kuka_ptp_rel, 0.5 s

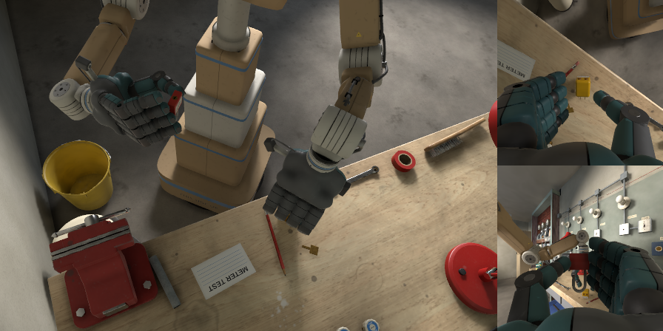R joints 24 1 62 117 -88 -6, 514 43 1140, -3 91 40, 100 4 -1, 33, tips 0 -32 179, 43 26 184, 14 27 184, -14 27 184, -43 26 184. L joints 25 29 91 30 -109 -2, 539 366 982, 8 -2 -100, -98 17 -8, 52, tips 0 40 180, 43 -37 183, 14 -37 183, -14 -37 183, -43 -37 183. Torso joints 663. Camera 916 290 1707, -51 -7 -86, -34 93 13

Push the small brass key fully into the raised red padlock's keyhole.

R: GRIP(18.2)
R: SET_thumb({thumb_x 0.0, thumb_y -0.9, thumb_z 0.9})
R: SET_middle({middle_x 0.0, middle_y -1.2, middle_z -0.9})
R: SET_ring({ring_x 0.0, ring_y -1.2, ring_z -0.9})
L: PTP_REL {A1 -1.93, A2 -2.21, A3 -3.26, A4 -2.86, A5 4.69, A6 -2.26}
L: GRIP(49.1)
L: SET_thumb({thumb_x 0.0, thumb_y -1.0, thumb_z -0.5})
